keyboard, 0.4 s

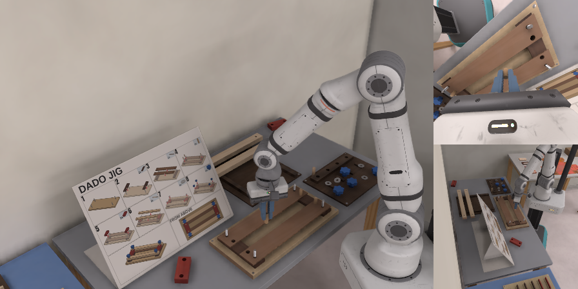R 114 964 1076, 0 100 1, -98 0 -21, 10. Base. Camera 1922, -2 55 84, 100 4 0

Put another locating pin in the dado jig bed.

> a48 f19 s63 x10
